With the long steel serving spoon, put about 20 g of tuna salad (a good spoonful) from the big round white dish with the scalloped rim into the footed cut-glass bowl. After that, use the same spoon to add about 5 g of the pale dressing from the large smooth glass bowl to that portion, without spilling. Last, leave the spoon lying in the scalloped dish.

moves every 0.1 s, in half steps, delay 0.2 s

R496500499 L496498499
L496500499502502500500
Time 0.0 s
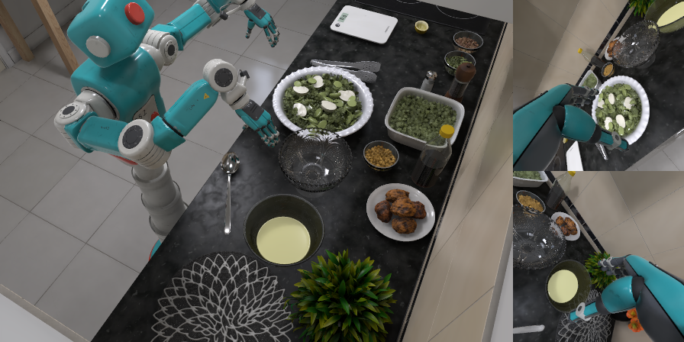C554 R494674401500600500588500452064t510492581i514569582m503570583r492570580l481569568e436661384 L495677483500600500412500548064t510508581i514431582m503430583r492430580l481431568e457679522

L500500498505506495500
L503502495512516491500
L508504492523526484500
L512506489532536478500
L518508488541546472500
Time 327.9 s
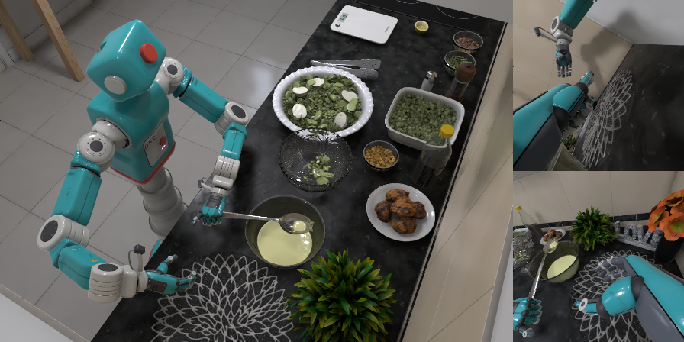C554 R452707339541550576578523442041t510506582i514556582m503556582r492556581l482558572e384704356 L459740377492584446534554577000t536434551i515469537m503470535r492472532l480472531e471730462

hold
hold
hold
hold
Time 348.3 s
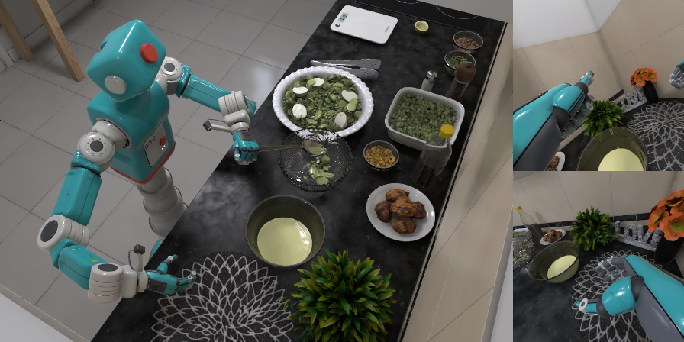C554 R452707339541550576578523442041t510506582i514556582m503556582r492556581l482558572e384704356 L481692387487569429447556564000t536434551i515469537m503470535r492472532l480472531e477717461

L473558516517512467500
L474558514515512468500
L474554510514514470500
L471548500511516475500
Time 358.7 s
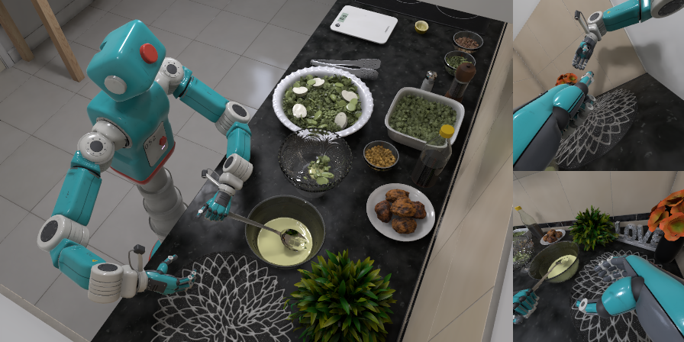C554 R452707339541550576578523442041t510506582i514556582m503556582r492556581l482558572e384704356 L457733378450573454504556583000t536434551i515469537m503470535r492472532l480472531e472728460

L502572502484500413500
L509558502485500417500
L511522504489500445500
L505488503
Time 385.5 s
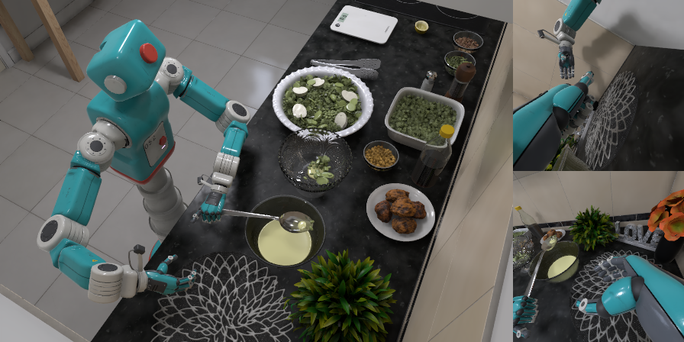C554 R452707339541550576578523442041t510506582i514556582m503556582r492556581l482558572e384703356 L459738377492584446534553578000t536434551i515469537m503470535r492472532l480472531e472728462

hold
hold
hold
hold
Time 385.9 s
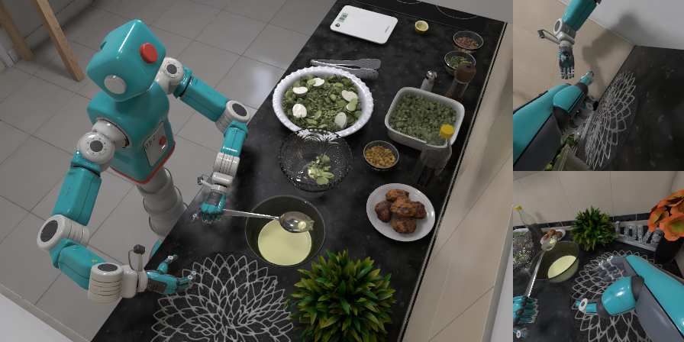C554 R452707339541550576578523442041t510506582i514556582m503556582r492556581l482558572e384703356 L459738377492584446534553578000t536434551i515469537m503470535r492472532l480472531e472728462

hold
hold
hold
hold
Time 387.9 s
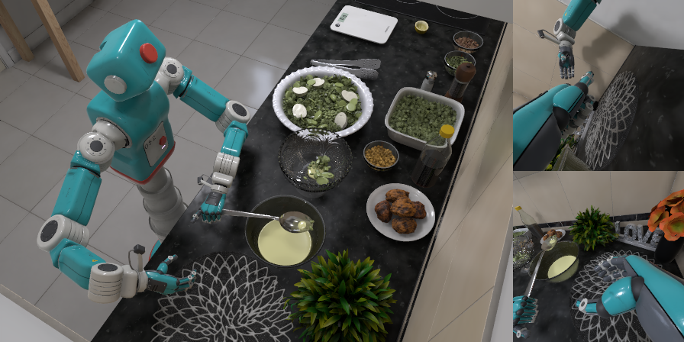C554 R452707339541550576578523442041t510506582i514556582m503556582r492556581l482558572e384703356 L459738377492584446534553578000t536434551i515469537m503470535r492472532l480472531e472728462

hold
hold
hold
hold
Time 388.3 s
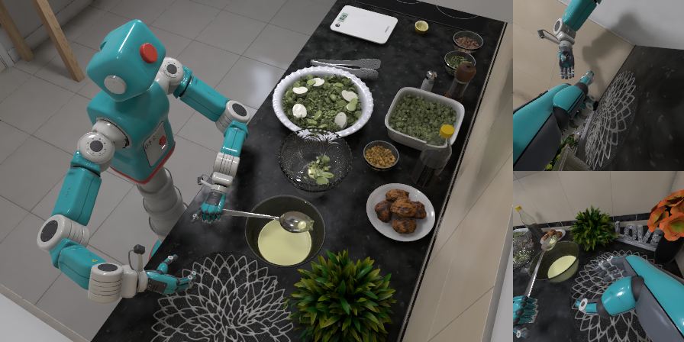C554 R452707339541550576578523442041t510506582i514556582m503556582r492556581l482558572e384703356 L459738377492584446534553578000t536434551i515469537m503470535r492472532l480472531e472728462

hold
hold
hold
hold
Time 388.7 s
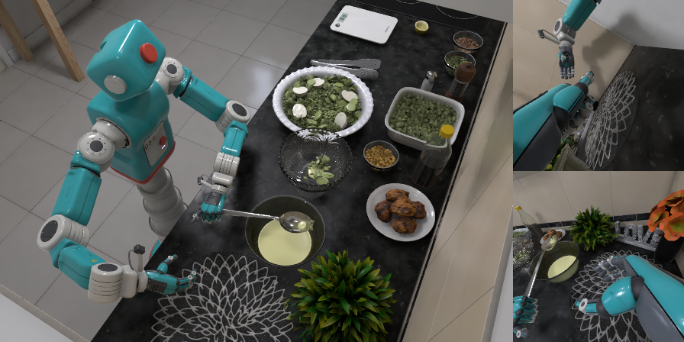C554 R452707339541550576578523442041t510506582i514556582m503556582r492556581l482558572e384703356 L459738377492584446534553578000t536434551i515469537m503470535r492472532l480472531e472728462

hold
hold
hold
hold
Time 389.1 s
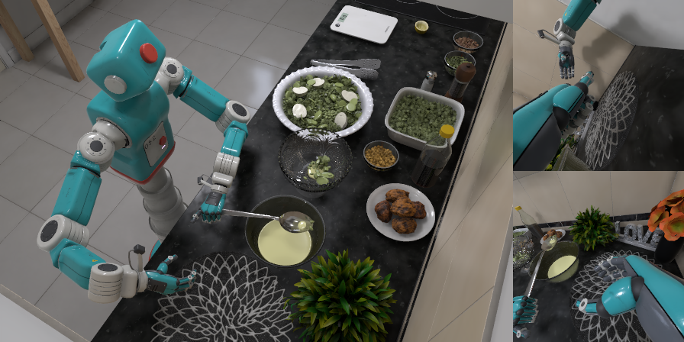C554 R452707339541550576578523442041t510506582i514556582m503556582r492556581l482558572e384703356 L459738377492584446534553578000t536434551i515469537m503470535r492472532l480472531e472728462

hold
hold
hold
hold
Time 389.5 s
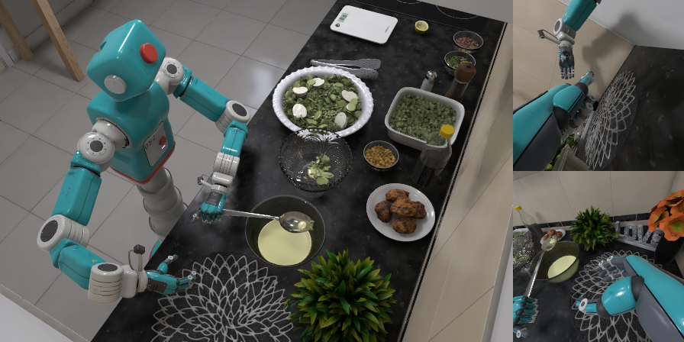C554 R452707339541550576578523442041t510506582i514556582m503556582r492556581l482558572e384703356 L459738377492584446534553578000t536434551i515469537m503470535r492472532l480472531e472728462

hold
hold
hold
hold
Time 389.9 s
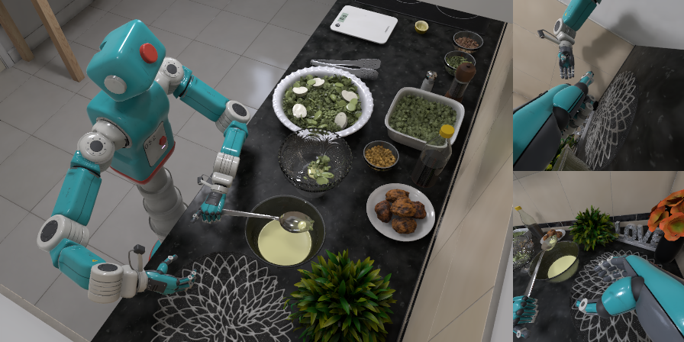C554 R452707339541550576578523442041t510506582i514556582m503556582r492556581l482558572e384703356 L459738377492584446534553578000t536434551i515469537m503470535r492472532l480472531e472728462

hold
hold
hold
hold
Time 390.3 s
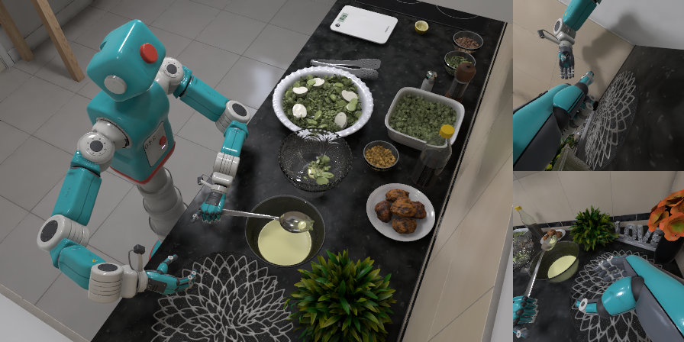C554 R452707339541550576578523442041t510506582i514556582m503556582r492556581l482558572e384703356 L459738377492584446534553578000t536434551i515469537m503470535r492472532l480472531e472728462

L507510503496500482500
L515524501493500469500
L518528500492500463500
L518524500492500467500
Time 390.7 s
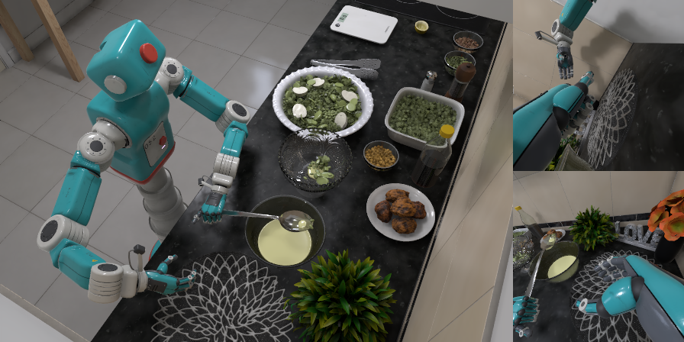C554 R452707339541550576578523442041t510506582i514556582m503556582r492556581l482558572e384703356 L460739377498583445538552577000t536434551i515469537m503470535r492472532l480472531e472728462

L513512501495498479500
hold
hold
hold
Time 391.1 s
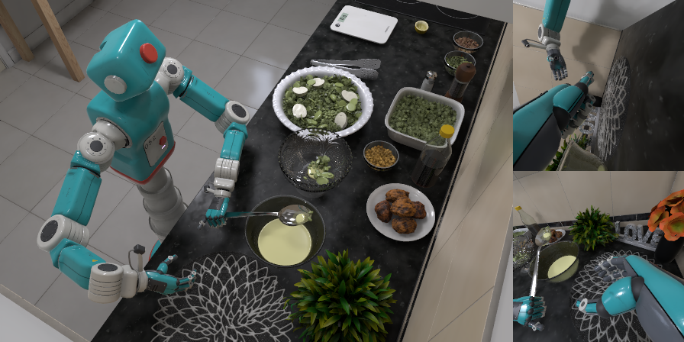C554 R452707339541550576578523442041t510506582i514556582m503556582r492556581l482558572e384703356 L464743376513580441546547575000t536434551i515469537m503470535r492472532l480472531e471729463

hold
hold
hold
hold
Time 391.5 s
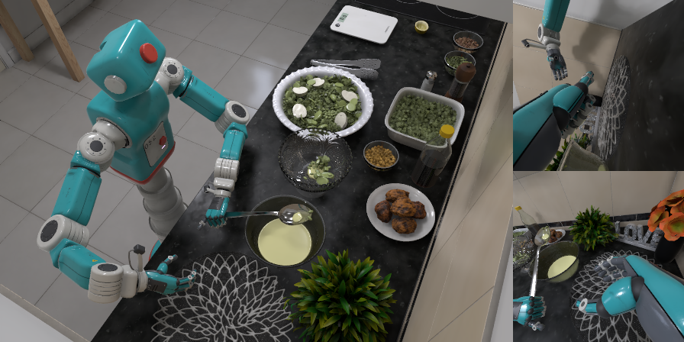C554 R452707339541550576578523442041t510506582i514556582m503556582r492556581l482558572e384703356 L464743376513580441546547575000t536434551i515469537m503470535r492472532l480472531e471730463

hold
L495494503500500502500
L479478507506500525500
L465458510510500551500
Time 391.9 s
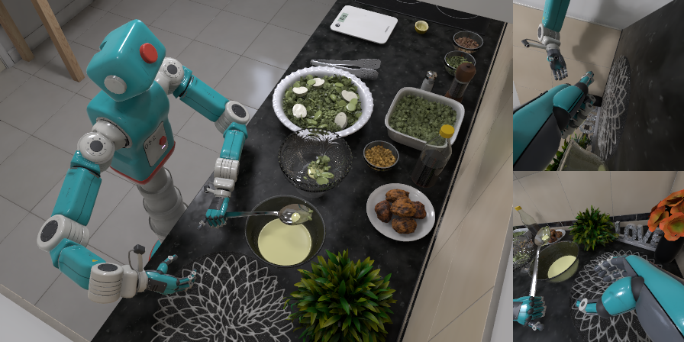C554 R452707339541550576578523442041t510506582i514556582m503556582r492556581l482558572e384703356 L464743376513580441546547575000t536434551i515469537m503470535r492472532l480472531e471730463

L465450510511502565500
L475452508512502569500
L491458504511500567500
L502468502511500559500
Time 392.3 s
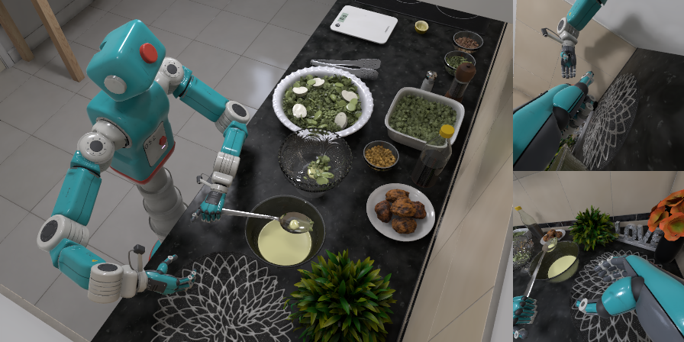C554 R452707339541550576578523442041t510506582i514556582m503556582r492556581l482558572e384703356 L458736378483583447528556578000t536434551i515469537m503470535r492472532l480472531e471729462

L507488503508500543500
L507506503504500526500
L503514503501500512500
L501512504
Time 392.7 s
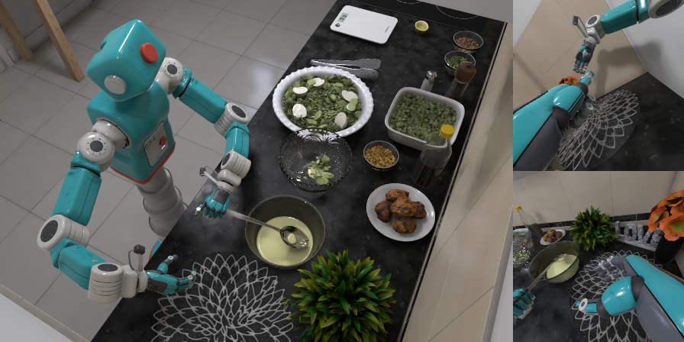C554 R452707339541550576578523442041t510506582i514556582m503556582r492556581l482558572e384703356 L457731378452574453506556583000t536434551i515469537m503470535r492472532l480472531e471729460

hold
L498500502
hold
hold
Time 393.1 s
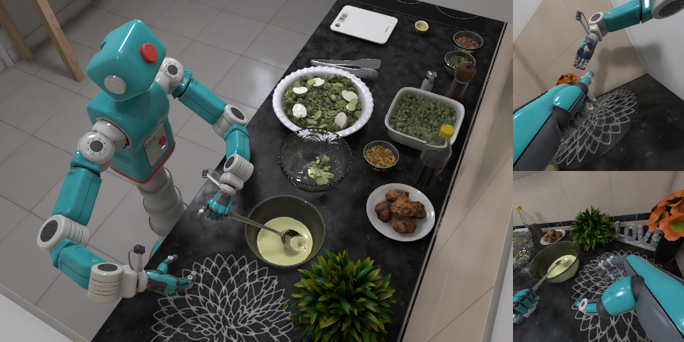C554 R452707339541550576578523442041t510506582i514556582m503556582r492556581l482558572e384703356 L458733378449572453504556583000t536434551i515469537m503470535r492472532l480472531e469730460

hold
L499502504500500490500
L501514504493500450500
L503524503484500413500
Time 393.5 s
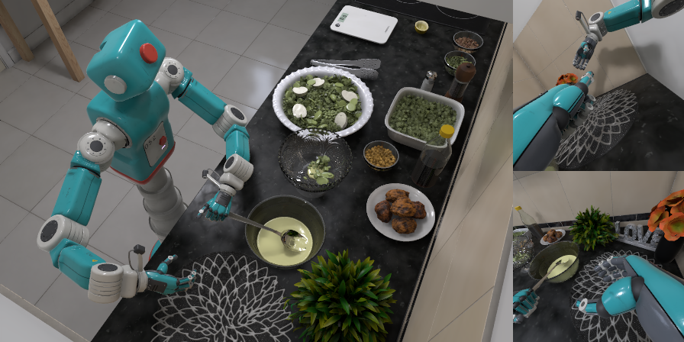C554 R452707339541550576578523442041t510506582i514556582m503556582r492556581l482558572e384703356 L458733377450573453504556583000t536434551i515469537m503470535r492472532l480472531e469730460

L507524503483500418500
L511516502489500445500
L504500501
L495488503499500496500
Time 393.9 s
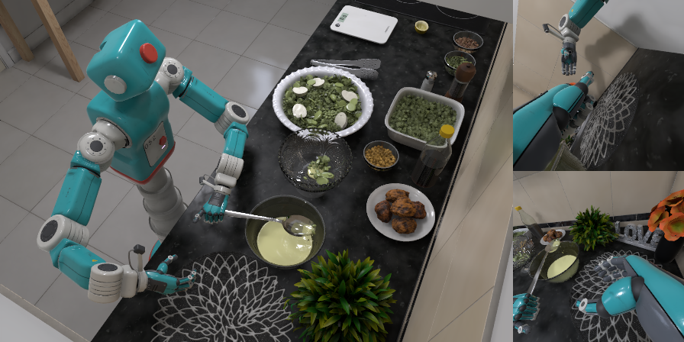C554 R452707339541550576578523442041t510506582i514556582m503556582r492556581l482558572e384703356 L460738377489583446532555578000t536434551i515469537m503470535r492472532l480472531e471729462

L489488505
L489496507500500502500
hold
hold
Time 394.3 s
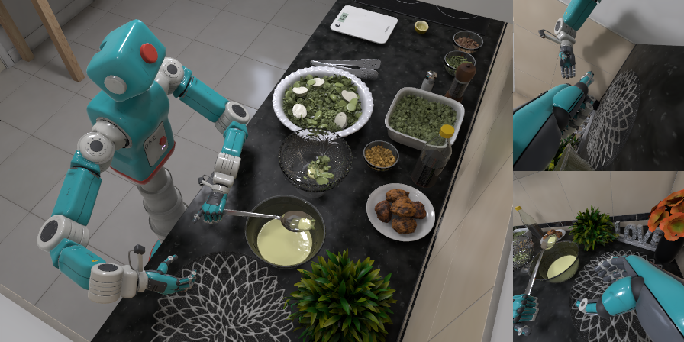C554 R452707339541550576578523442041t510506582i514556582m503556582r492556581l482558572e384703356 L460737377493583445534554577000t536434551i515469537m503470535r492472532l480472531e471729462

L497498503
hold
hold
hold
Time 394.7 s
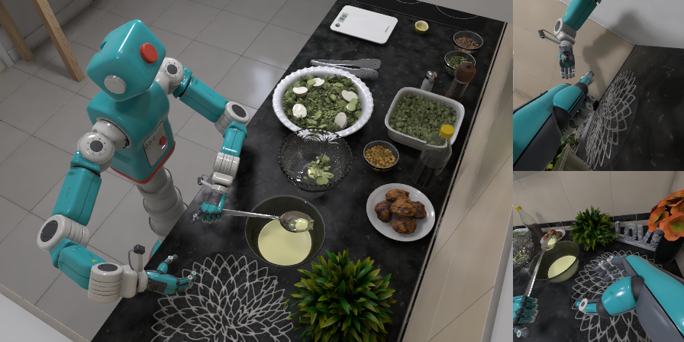C554 R452707339541550576578523442041t510506582i514556582m503556582r492556581l482558572e384703356 L459738377492584446534554577000t536434551i515469537m503470535r492472532l480472531e471729462

hold
hold
hold
hold
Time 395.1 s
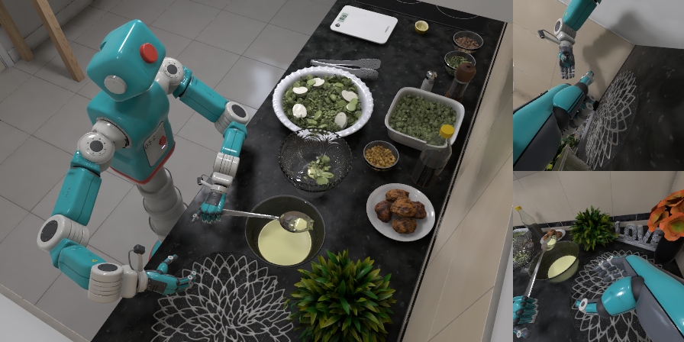C554 R452707339541550576578523442041t510506582i514556582m503556582r492556581l482558572e384703356 L459738377492584446534554577000t536434551i515469537m503470535r492472532l480472531e471729462

hold
hold
hold
hold
